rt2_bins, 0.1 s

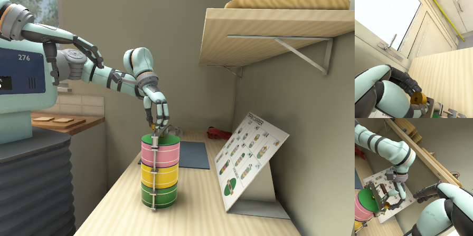R 382 -27 1267, 27 33 -91, 58 70 42, 81, tips 13 -10 103, 20 89 104, 5 90 105. L 493 125 1135, 0 0 -100, -94 34 0, 19, tips 12 -24 104, 20 -55 105, 5 -56 105. Base. Camera 768 -348 1259, -39 90 -19, 91 41 4

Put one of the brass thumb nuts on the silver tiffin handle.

0 128 128 128 128 128 128 0 128 128 128 128 128 128 128 128 128 128 128 127 128 128 128 242 128 128 128 128 128 128 128 128 128 128 128 128
